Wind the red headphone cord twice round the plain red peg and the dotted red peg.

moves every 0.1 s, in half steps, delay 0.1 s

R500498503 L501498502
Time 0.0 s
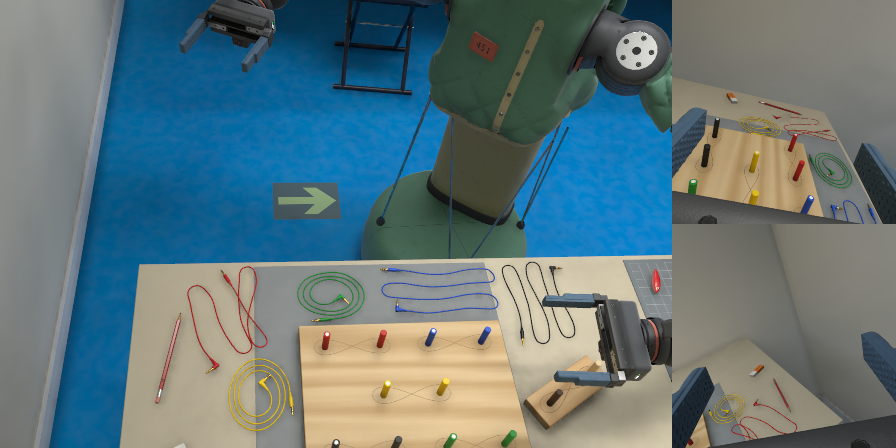C553 R462694483462507408408507539110e442727647 L597718370400507502502494600110e759738433

Re498504491
Re497492497 L501496502
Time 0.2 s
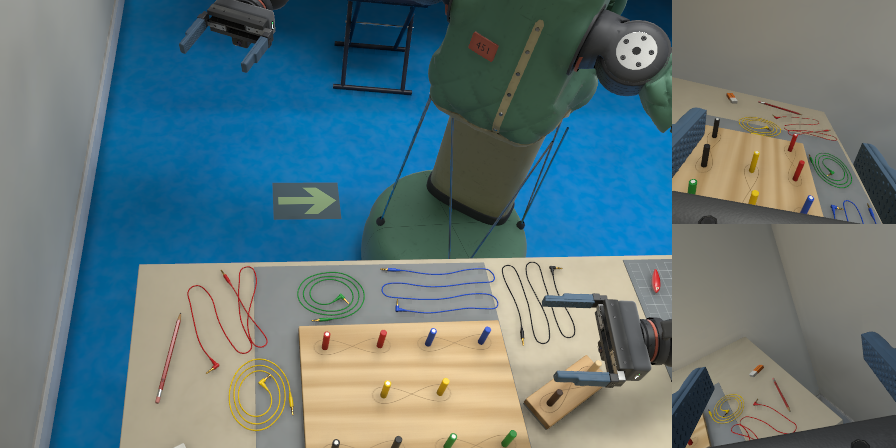C553 R461694483462507408408507539110e442727647 L597718370400507502502494600110e759738433

Re497488500
Re499484496
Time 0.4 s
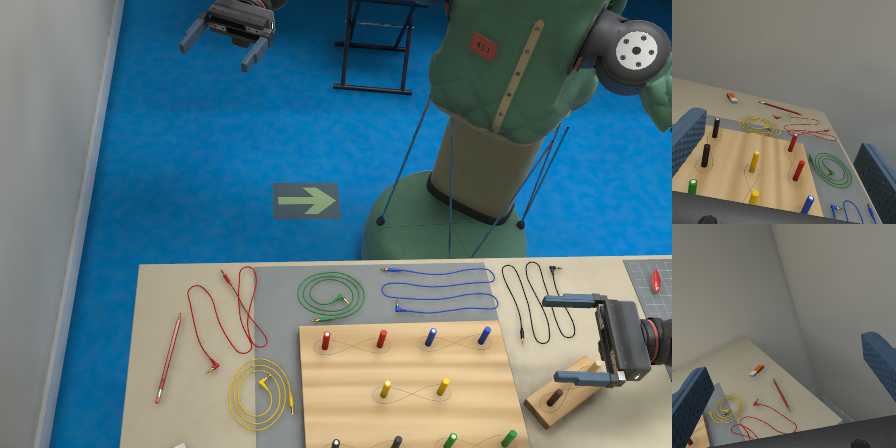C553 R461694483462507408408507539110e442725647 L597718370400507502502494600110e759738433

hold
Re497490500
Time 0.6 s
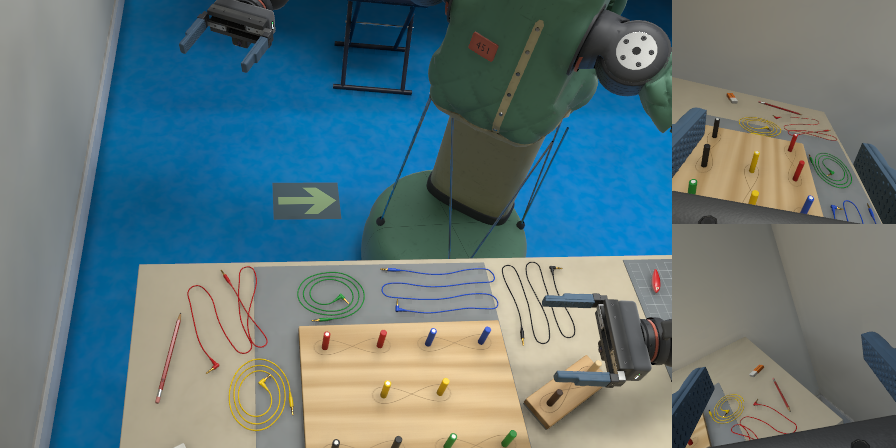C553 R462694483462507408408507539110e442722648 L597718370400507502502494600110e759737433

Re497490500
Re497490500 L500498503
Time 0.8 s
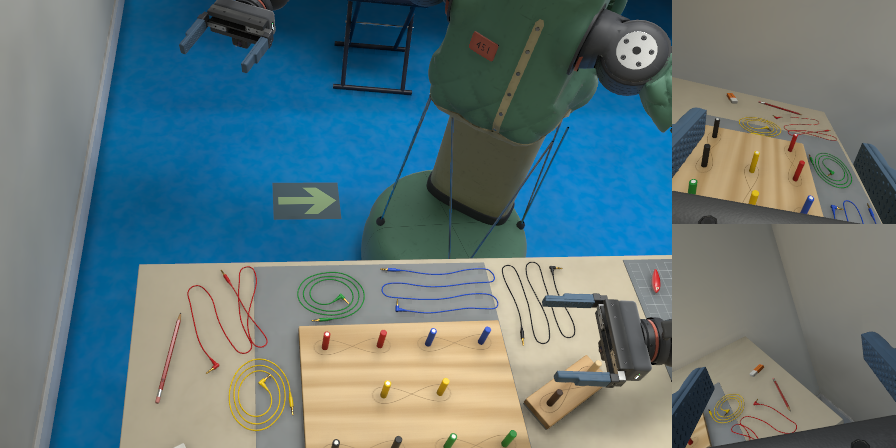C553 R461694483462507408408507539110e442721649 L597718370400507502502494600110e759737433

hold
Re496492495
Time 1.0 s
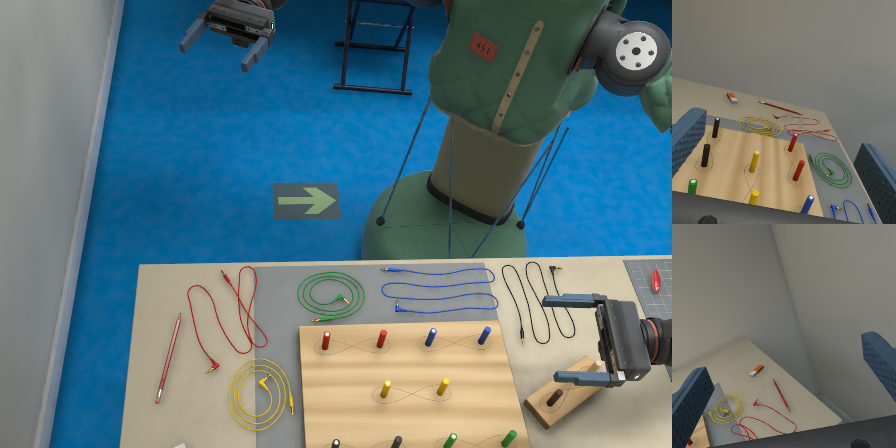C553 R461694483462507408408507539110e442718650 L597718370400507502502494600110e759738433

hold
Re496492495
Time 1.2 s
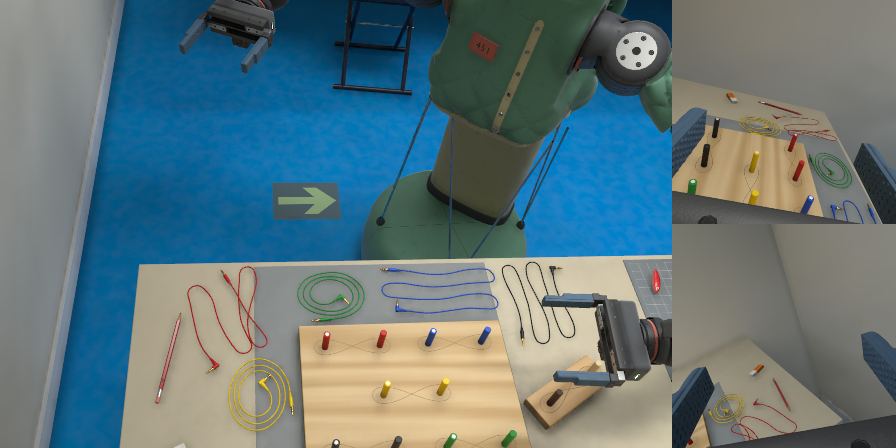C553 R461694483462507408408507539110e442717650 L597718370400507502502494600110e759738433

hold
hold
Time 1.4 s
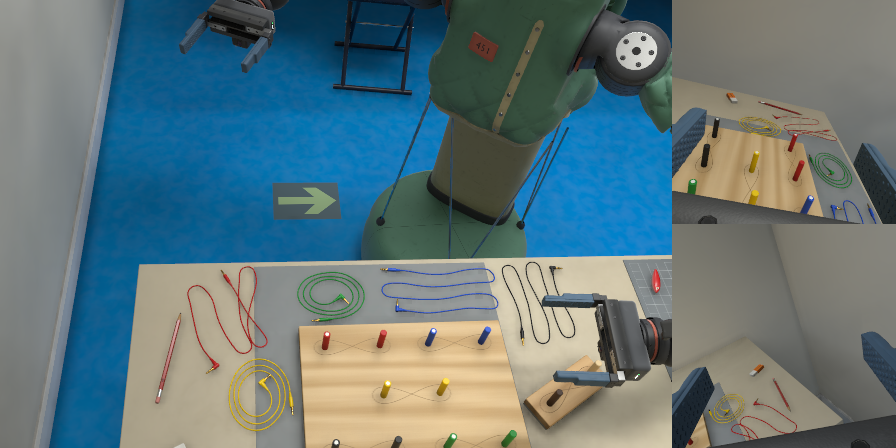C553 R461694483462507408408507539110e443717650 L597718370400507502502494600110e759738433

Re495496494
hold
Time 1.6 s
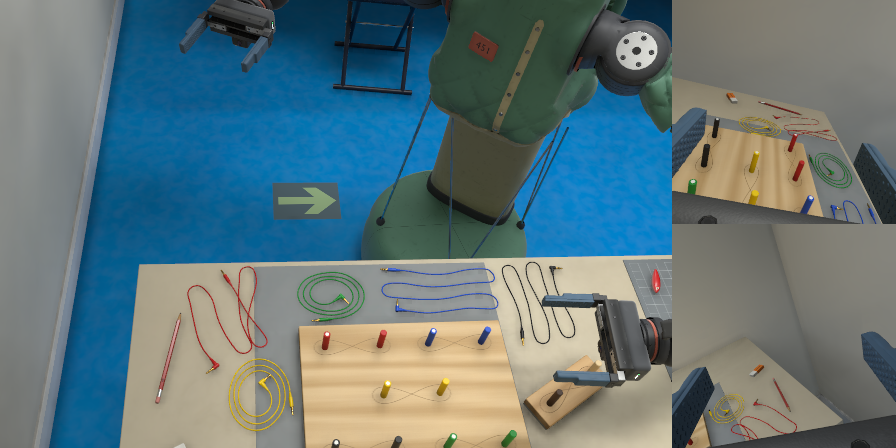C553 R461694483462507408408507538110e443715650 L597718370400507502502494600110e759738433

hold
Re498496494 Le492506494
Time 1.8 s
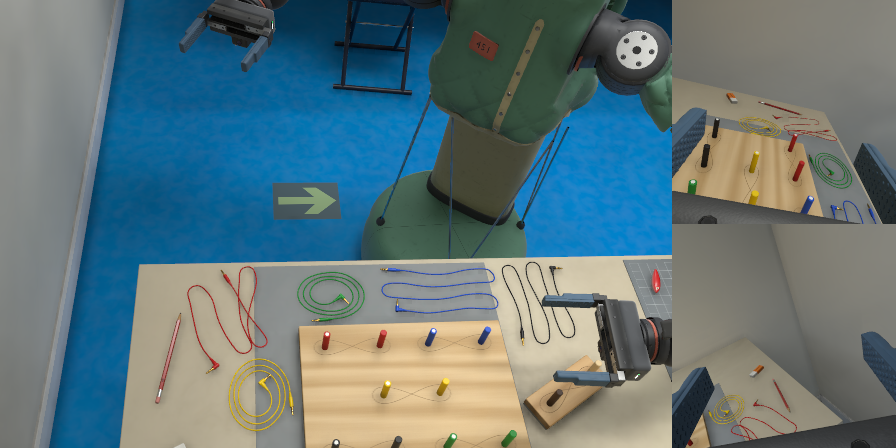C553 R461694483462507408408507539110e443715651 L597718370400507502502494600110e759737433

hold
hold
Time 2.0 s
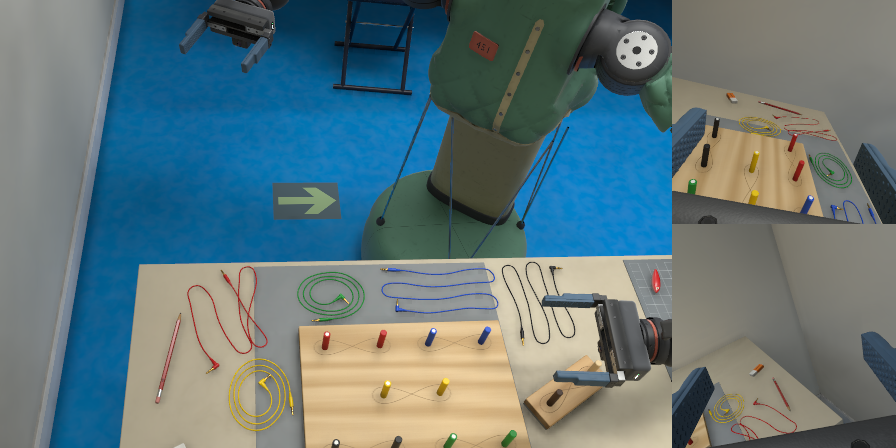C553 R461694483462507408408507539110e443714651 L597718370400507502502494600110e759737433

Re498494494 Le492506494
hold
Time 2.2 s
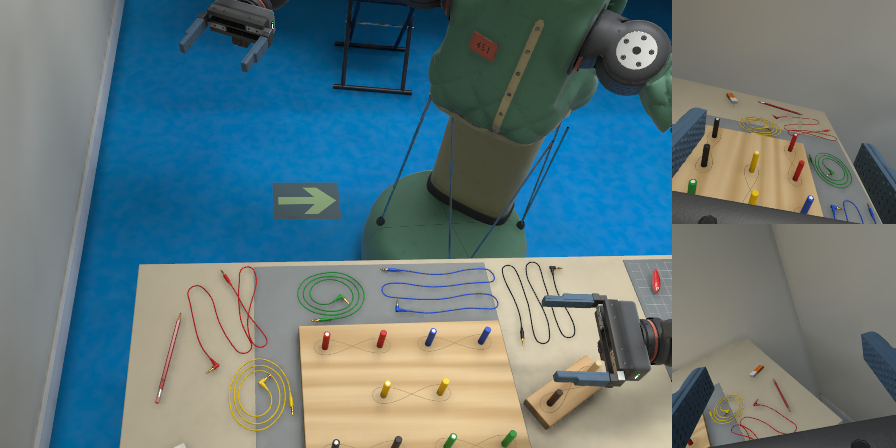C553 R461694483462507408408507538110e443713651 L597718370400507502502494600110e759737433

hold
hold
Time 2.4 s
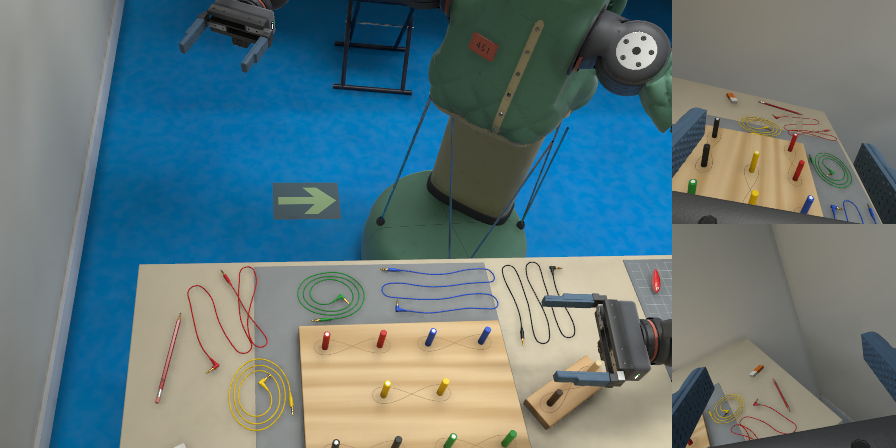C553 R461694483462507408408507538110e443712651 L597718370400507502502494600110e759738433

Re498494494 Le493508495
hold
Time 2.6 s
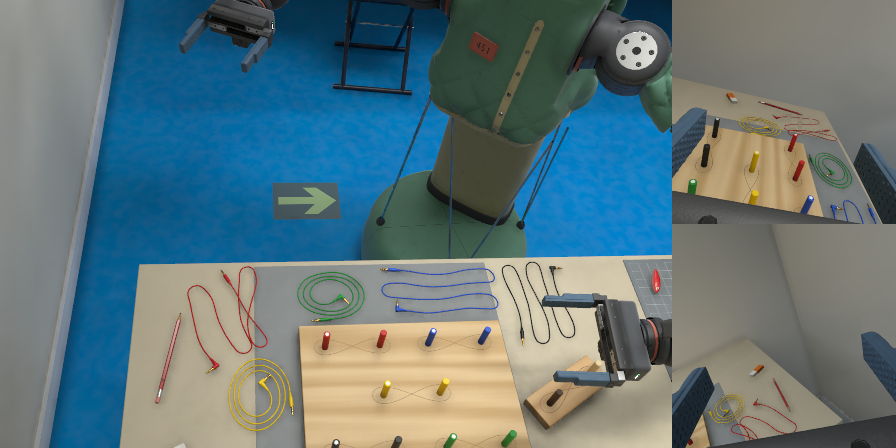C553 R461694483462507408408507538110e443712651 L597718370400507502502494600110e759738433

hold
hold
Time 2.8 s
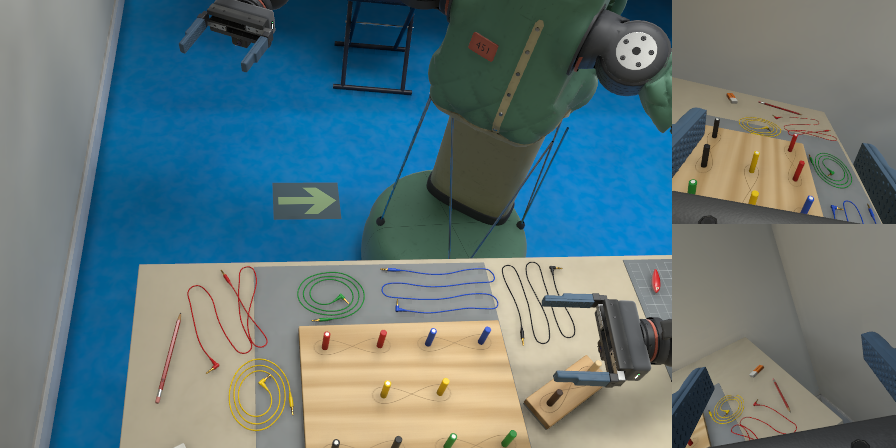C553 R461694483462507408408507539110e443711651 L597718370400507502502494600110e759738433

Re498492494 Le493508495
hold
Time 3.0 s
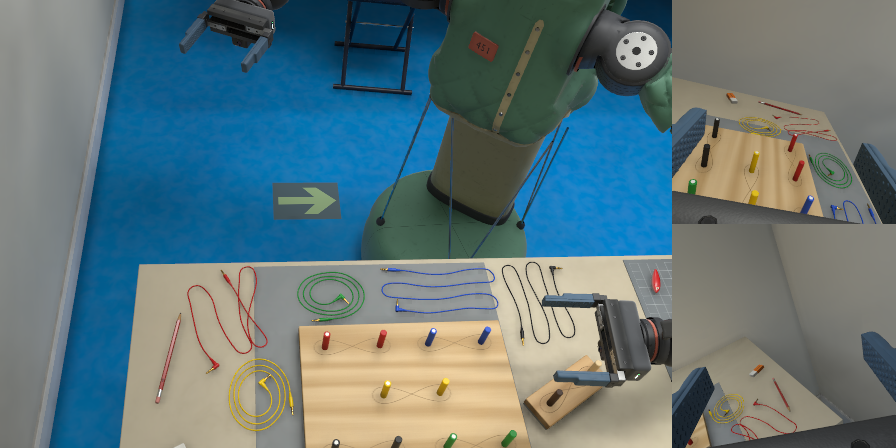C553 R461694483462507408408507538110e443711651 L597718370400507502502494600110e758738433

hold
hold
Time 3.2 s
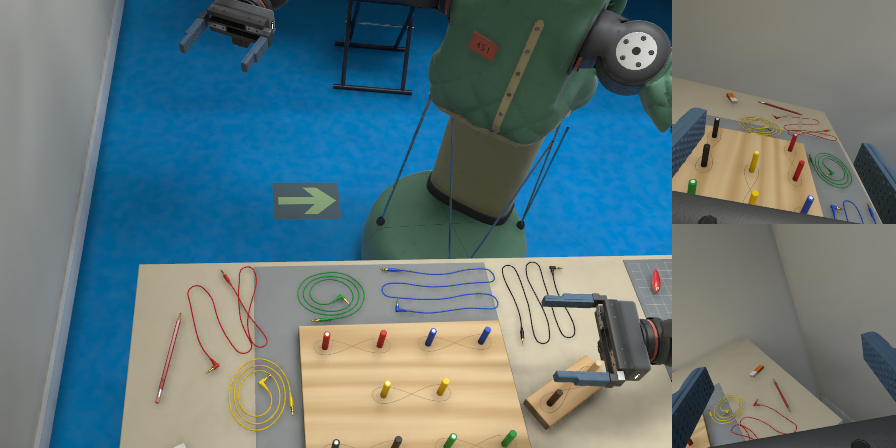C553 R461694483462507408408507538110e443710652 L597718370400507502502494600110e758738433

Re498492494 Le492506494
hold
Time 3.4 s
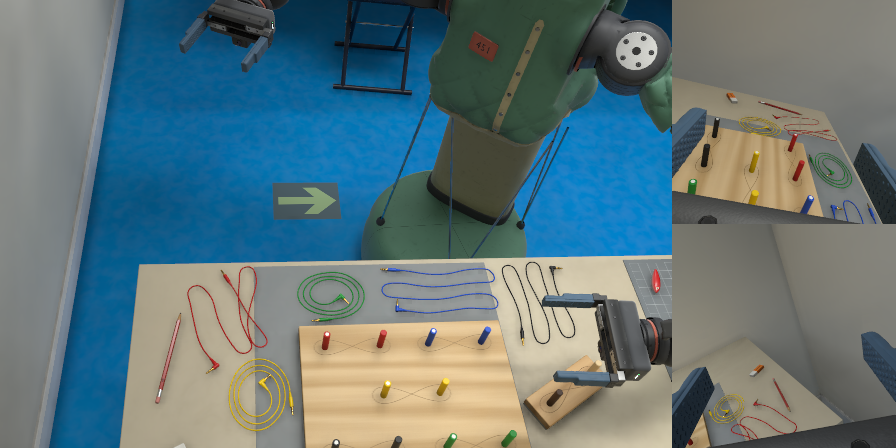C553 R461695483462507408408507538110e443710652 L597718370400507502502494600110e758738433

hold
hold
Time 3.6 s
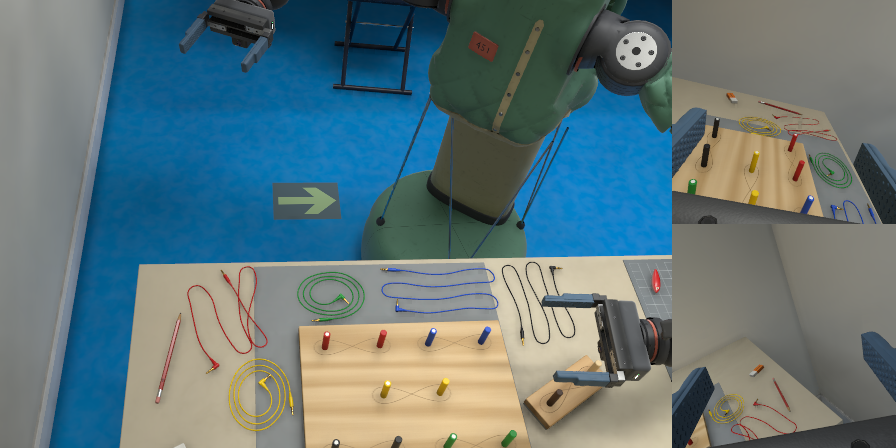C553 R461694483462507408408507538110e443709652 L597718370400507502502494600110e758738433

Re498492494 Le493508495
hold
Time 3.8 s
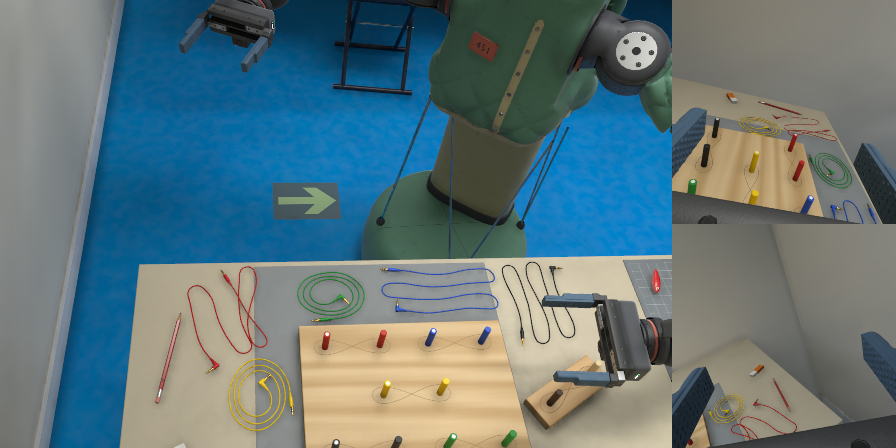C553 R461695483462507408408507538110e443709652 L597718370400507502502494600110e758738433

hold
hold
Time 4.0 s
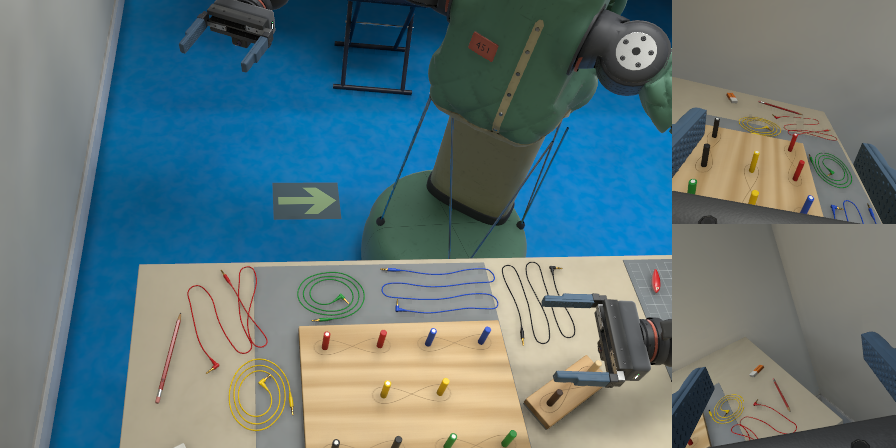C553 R461694483462507408408507538110e443709652 L597718370400507502502494600110e758739433

Re500490494
hold
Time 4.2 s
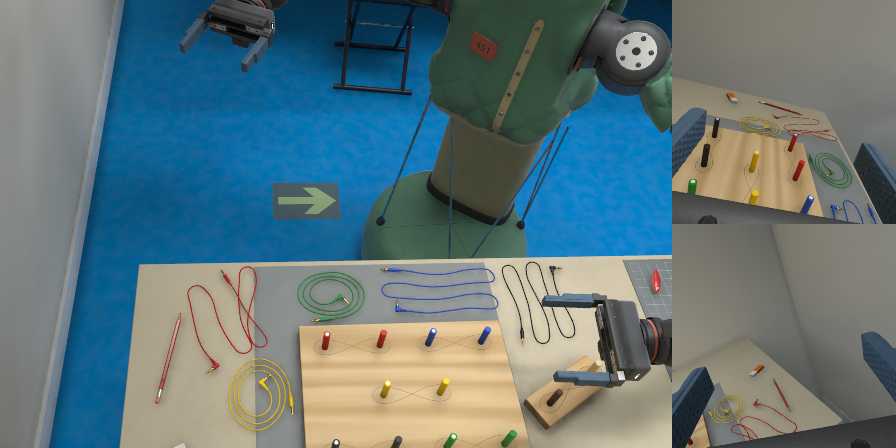C553 R461694483462507408408507538110e443709652 L597718370400507502502494600110e758739433

R502498499500496500460
R504508489500490500460
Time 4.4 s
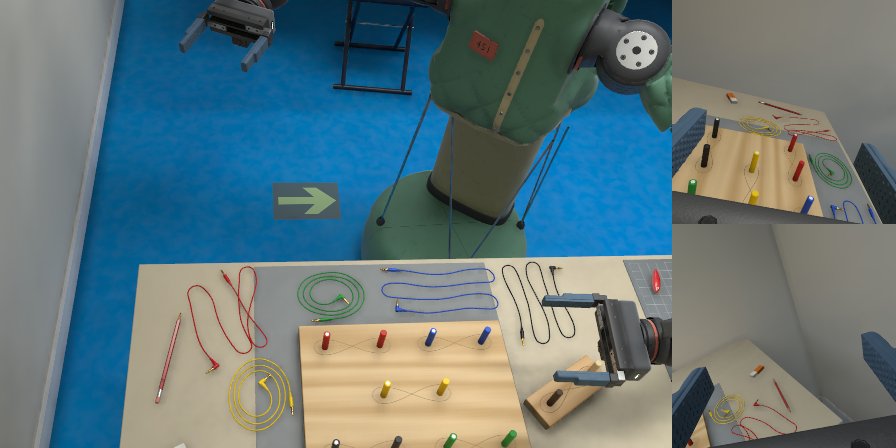C553 R462694482463507407408507538105e444708652 L597718370400507502502494600110e758738433

R504512475498482501460
R507518462500476503460
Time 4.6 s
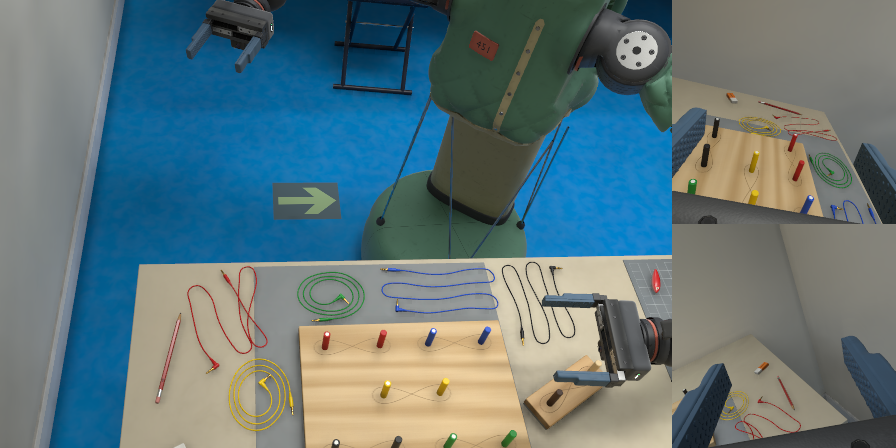C553 R462695481466507406406507534073e444708652 L597718370400507502502494600110e758738433

R509524452501468502460
R509528447501464502468e488486468
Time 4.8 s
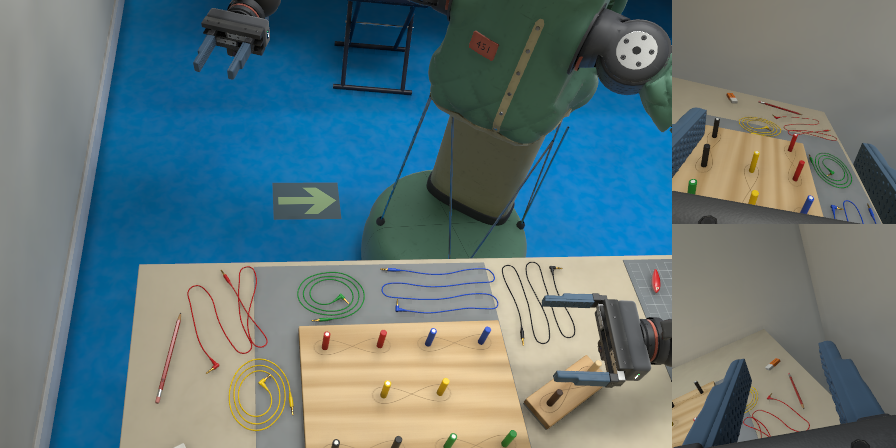C553 R462698476475507403403506525041e443708651 L597718370400507502501494600110e758738433

R509530444500460503500e485482462
R511530443500460503500e483476451
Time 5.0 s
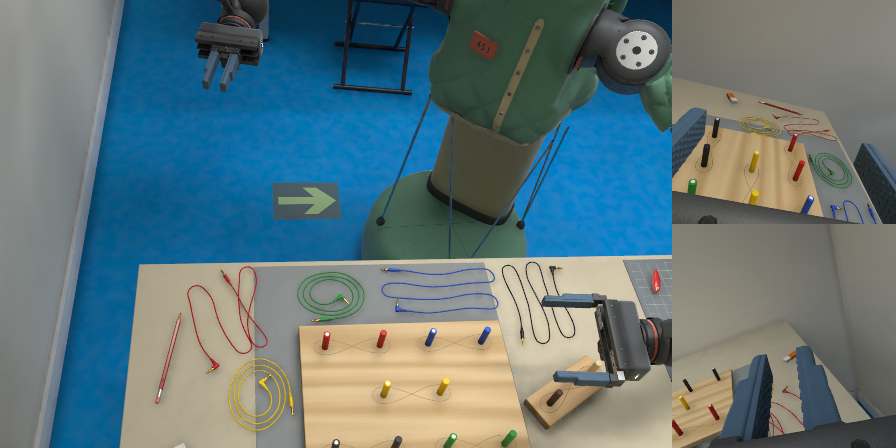C553 R463702469492507401400505508020e441706647 L597718370400507502502494600110e758738433

R512534441500462503500
R511532440498462501500
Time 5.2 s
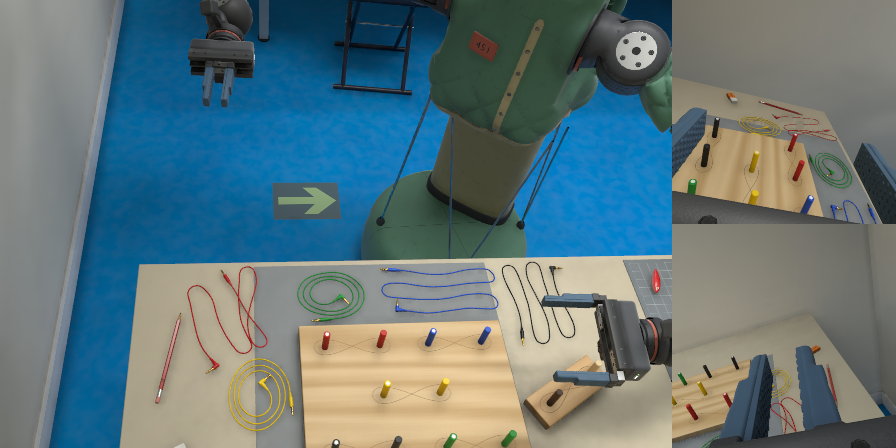C553 R464705464502507400400504498020e440705644 L597718370400507502502494600110e758738433

R510536438498462501500
R508536437500460503500
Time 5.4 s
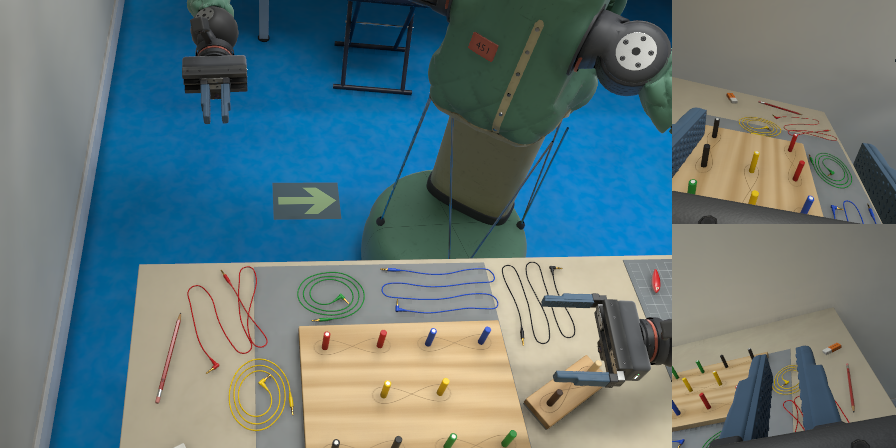C553 R465709457516507402401504484020e438702639 L597718370400507502502494600110e758739433

R509536434503462503500
R509536434504464505500
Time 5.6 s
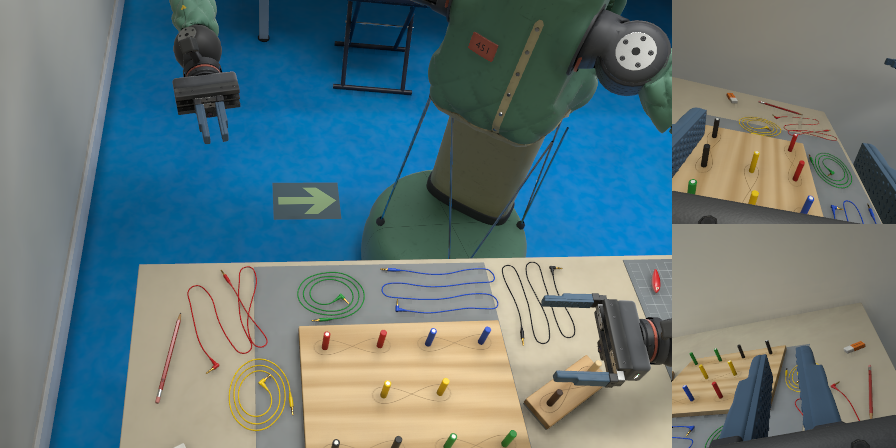C553 R466714449533507406405503467020e436692625 L597718370400507502502494600110e758738433

R510542433508464506500e489450382
R509544434514466509500e494458378
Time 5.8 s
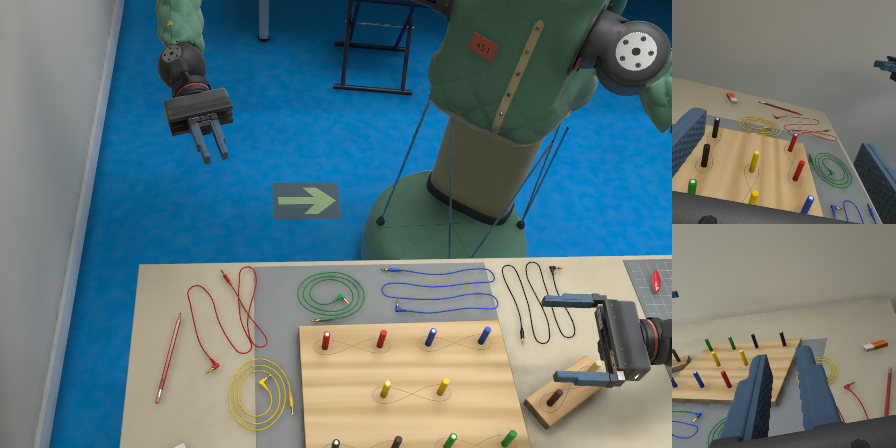C553 R467718441544510411410502455020e435687615 L597718370400507502502494600110e758738433

R507546432519468513500e498464374 Le493502495
R504544432519470515500e501474374
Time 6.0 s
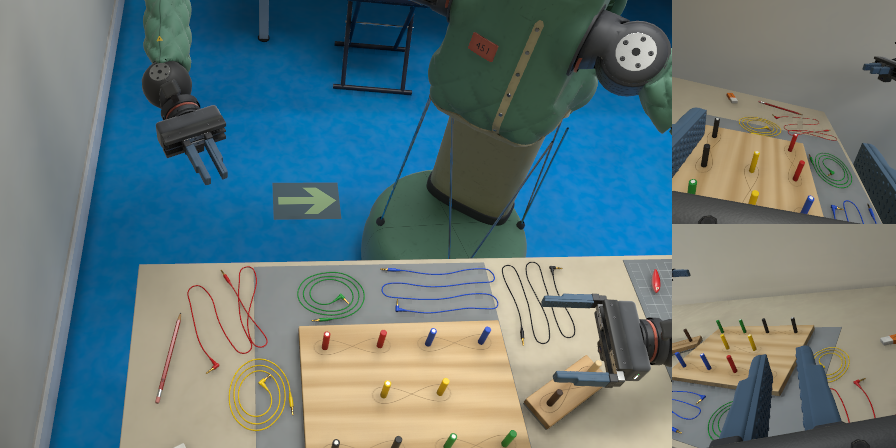C553 R467723434554518418416501445020e435683603 L597719370400507502502494600110e759738433

R505548429521474518500e506482370
R503550428523478520500e511486370
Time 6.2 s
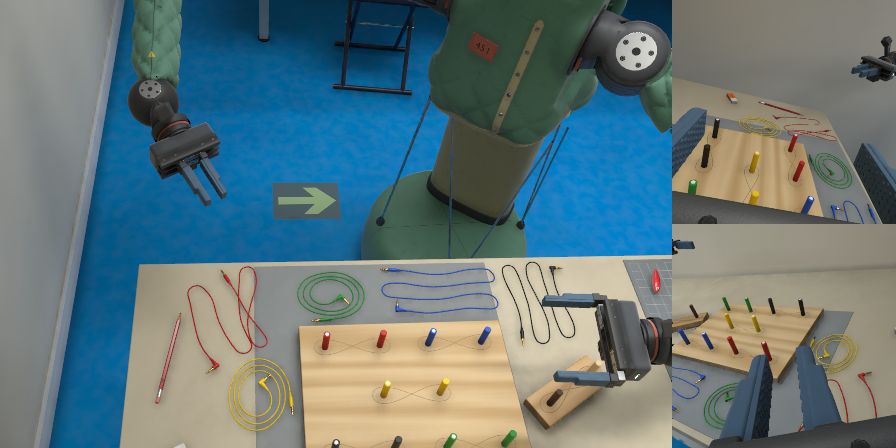C553 R468727429559524423421501439020e435682597 L597718370400507502502494600110e759738433

R502552424523480523500e517486365
R499552423524486524500e523488368
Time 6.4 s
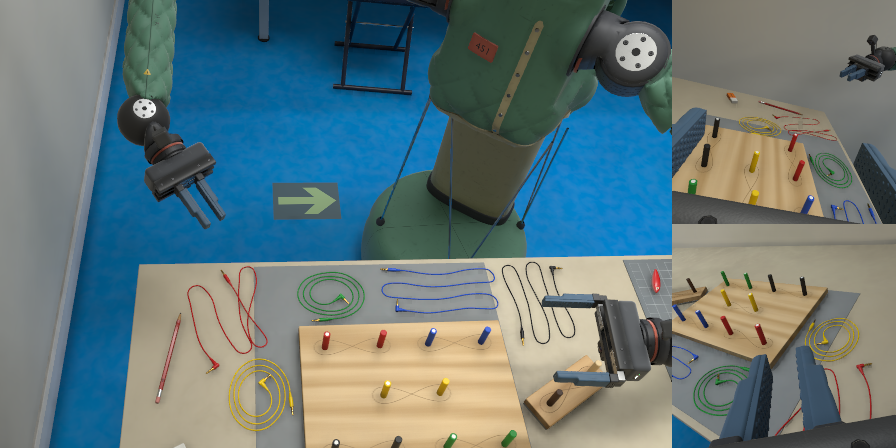C553 R468733421563535431426500433020e436680585 L597718370400507502502494600110e759738433

R498556425527492527500e528492371
R496560426528498529500e534492372
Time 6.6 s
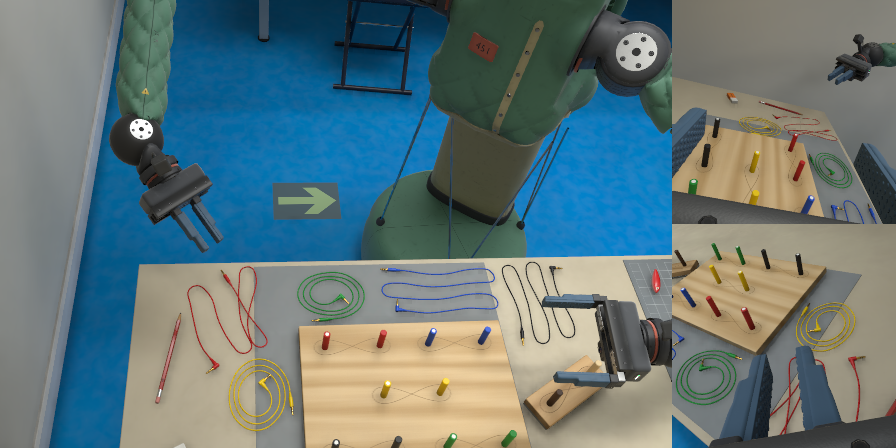C553 R468740410562550439430500429020e439678566 L597719370400507502502494600110e759738433

R495562430525500529500e536498380
R494564439525502529500e537506385
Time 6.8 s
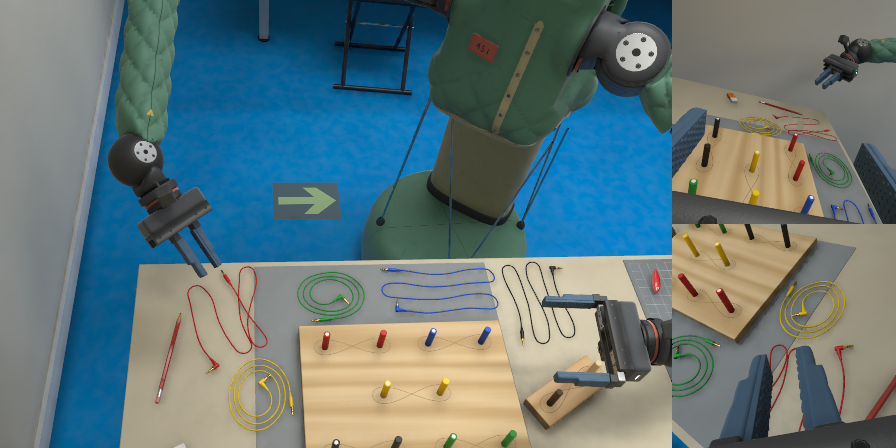C553 R467747403557561445430500429020e442676556 L597718370400507502502494600110e759738433

R495570443528502529500e539520386
R493570450527502527500e541522392
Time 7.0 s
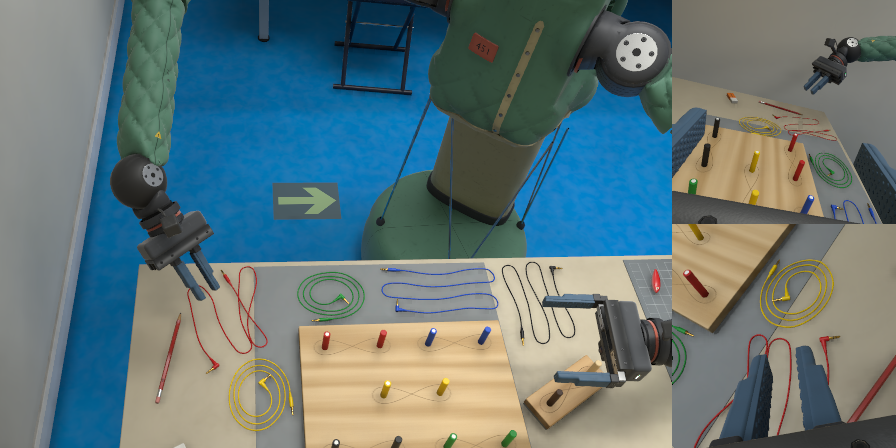C553 R467754397550571451430500429020e446677546 L597718370400507502502494600110e759738433

R494574457522500526500e541530398
R494570463517500520500e533546413
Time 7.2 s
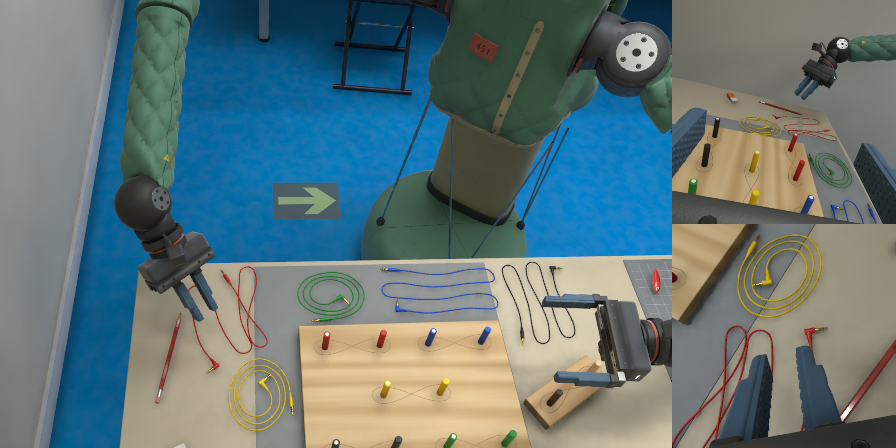C553 R466760393545578457430501429020e448678541 L597718370400507502502494600110e759738433

R496562471511502512500e524550434
R497550479
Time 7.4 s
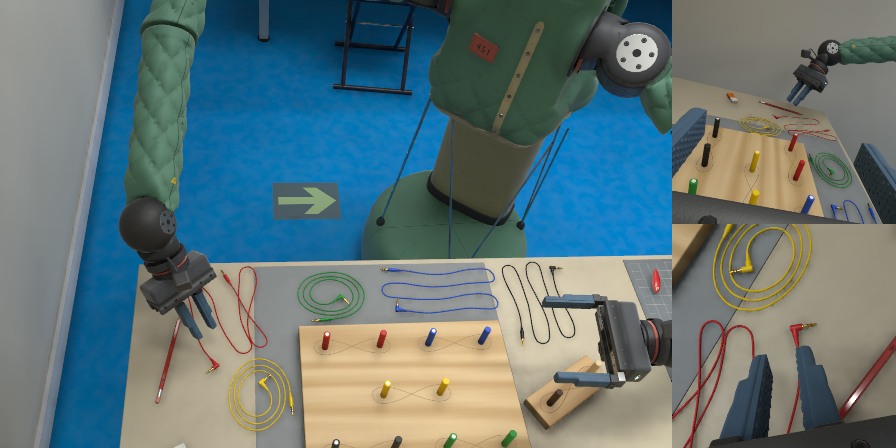C553 R466768389540583461430501429020e451681533 L598719370400507502502494600110e759738433

R499532487
R499514496
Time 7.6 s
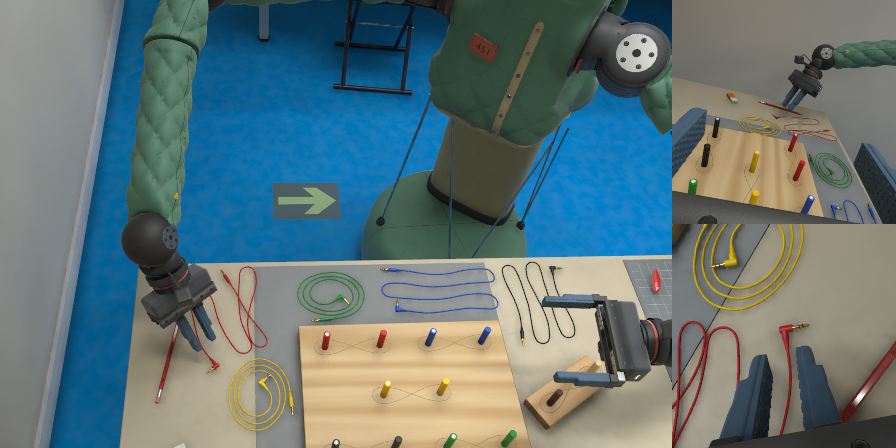C553 R465773386539584462430500429020e452684529 L597718370400507502502494600110e759738433

hold
hold
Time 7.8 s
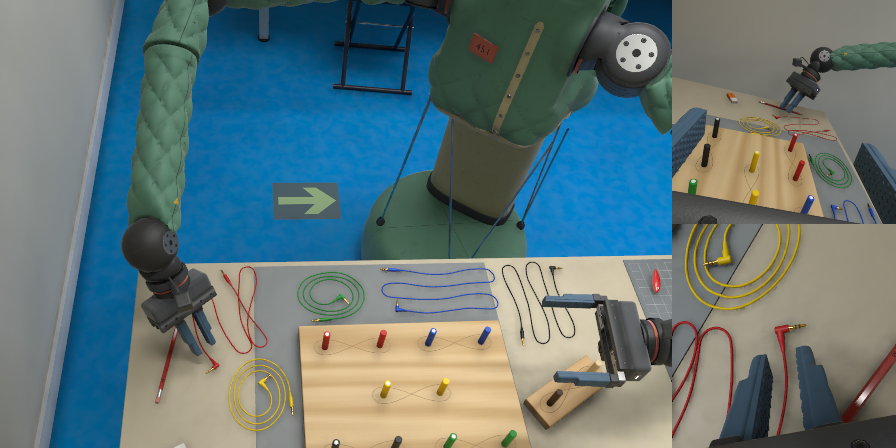C553 R465774386539584462430500429020e452686528 L597718370400507502502494600110e759737433

hold
hold
hold
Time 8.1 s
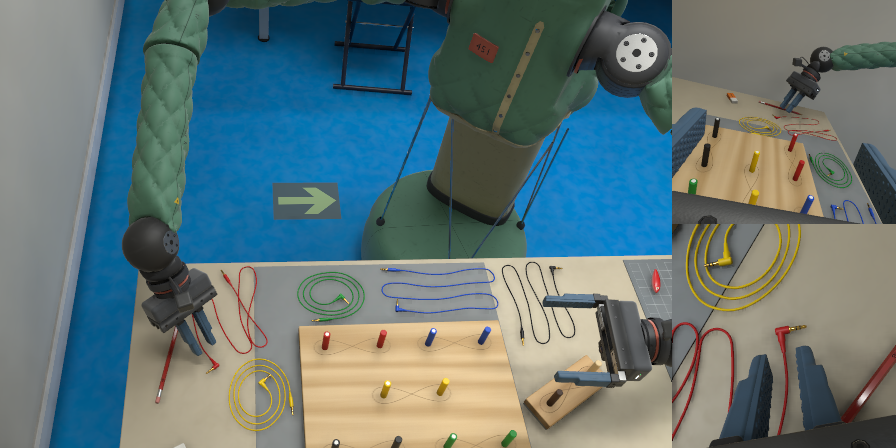C553 R466774386539584462430500429020e452686528 L598718370400507502501494600110e759738433

R498494504 L500496503
hold
R500494506
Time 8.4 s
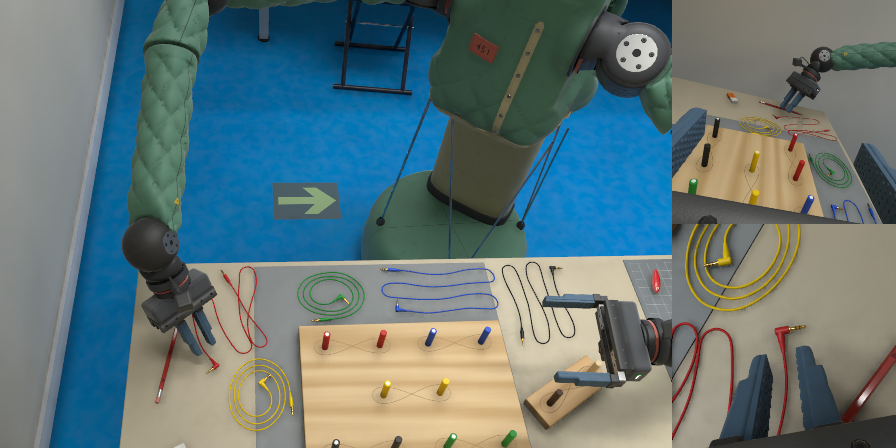C553 R465774386539584462429500429020e452686528 L598718370400507502502494600110e759738433

hold
hold
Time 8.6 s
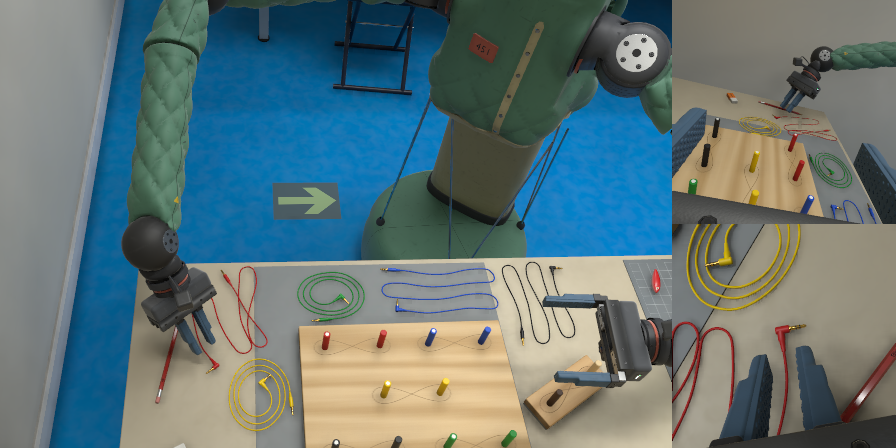C553 R465773386539584461429500429020e452685528 L598718370400507502502494600110e759738433

hold
R500498500
R503500497
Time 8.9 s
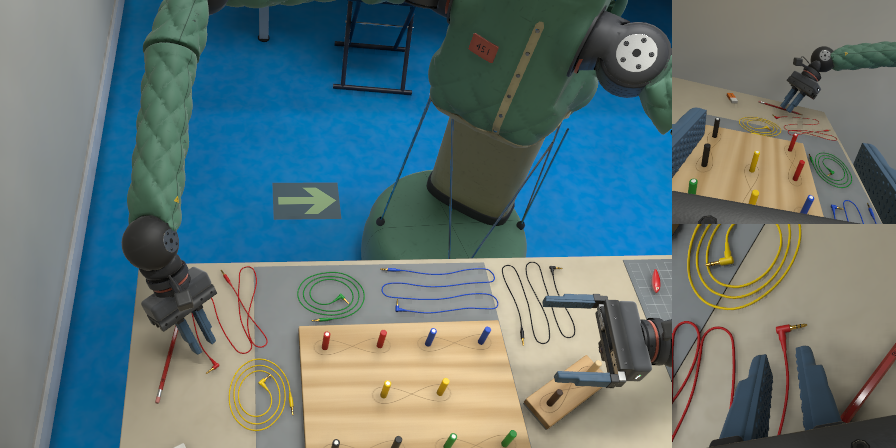C553 R465773386539584461429500429020e452685528 L598718370400507502502494600110e759738433

R506500495
R509500495500502500500
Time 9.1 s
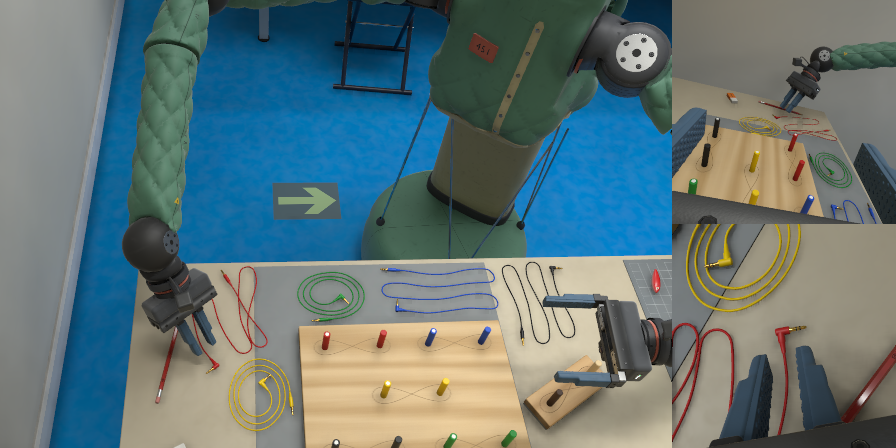C553 R466774386539584462429500429020e452686528 L598718370400507502502494600110e759738433

R509500495
R509500495
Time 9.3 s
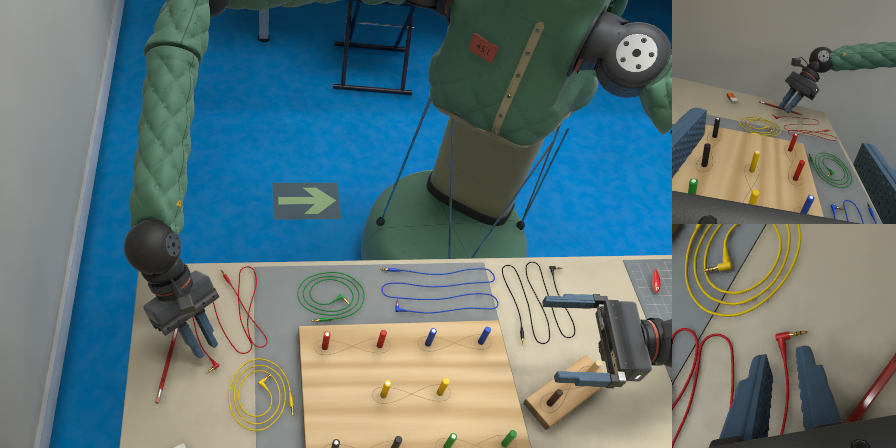C553 R467774385538584461429500430020e453686527 L598718370400507502502494600110e759738433

R506500495500502500500
R506502495
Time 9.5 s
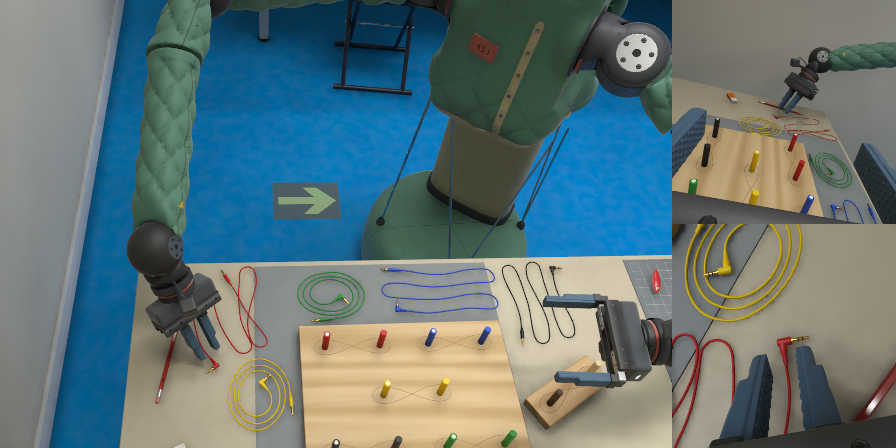C553 R468774384538584461429500430020e453686526 L598718370400507502502494600110e759738433

R507502496
R509500495
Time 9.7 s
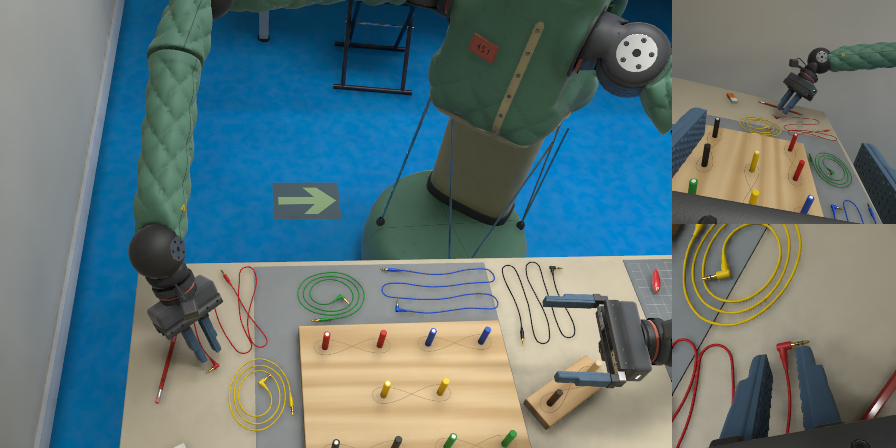C553 R468775383538584461428500430020e454686525 L598718370400507502502494600110e759737433

R508500493
R508500493500502500500
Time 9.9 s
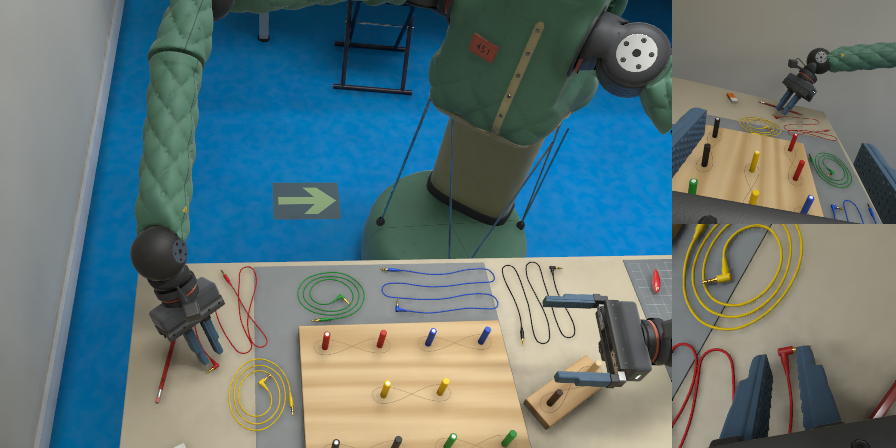C553 R469775382538584461428500430020e454686525 L598718370400507502502494600110e759737433

R507502496
R506504498
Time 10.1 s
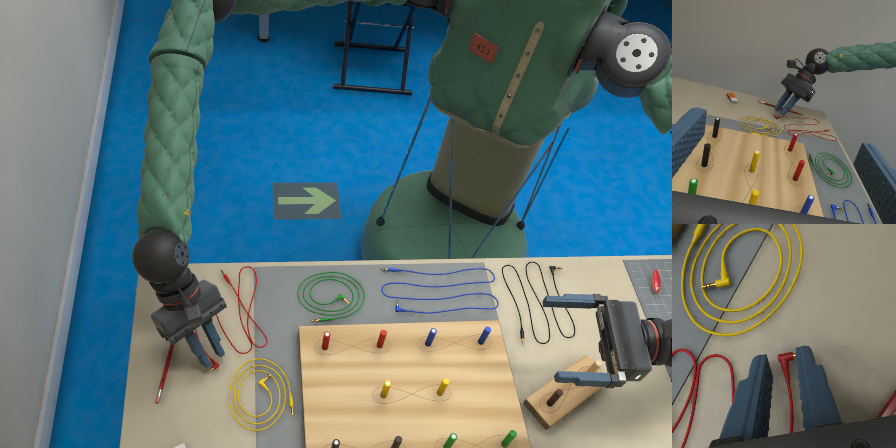C553 R470776381538584461428500431020e455687524 L598718370400507502502494600110e759737433

R504506499
R502508499
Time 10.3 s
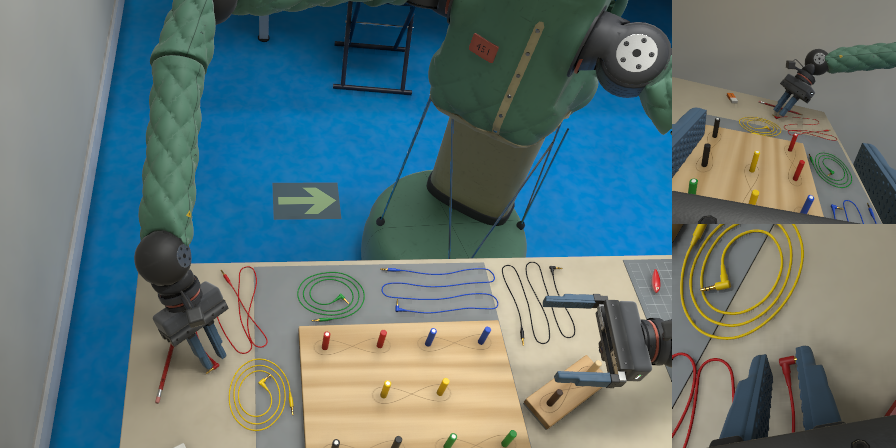C553 R470776381538584461428500431020e455687523 L598718370400507502502494600110e759737433

R501508502
R500508503
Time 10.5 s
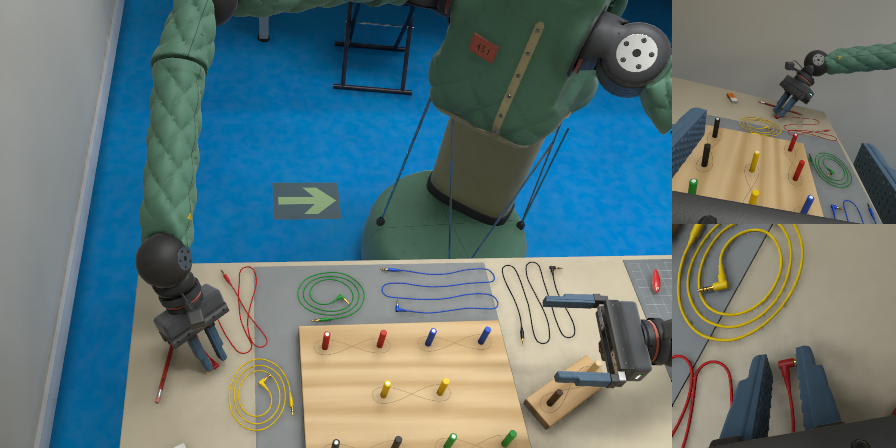C553 R471778381538584461428500431020e455688522 L598718370400507502502494600110e759737433

R498508504
R498508504
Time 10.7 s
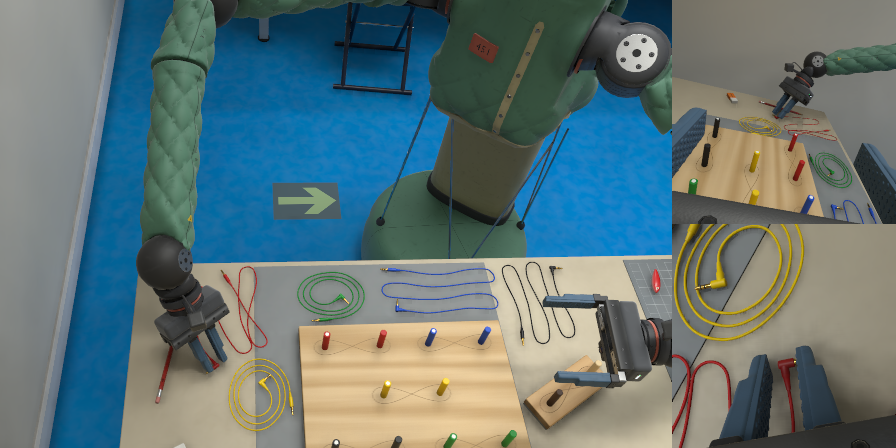C553 R471779381538584461428500431020e455688522 L598718370400507502502494600110e759737433

R500508503
R500508503
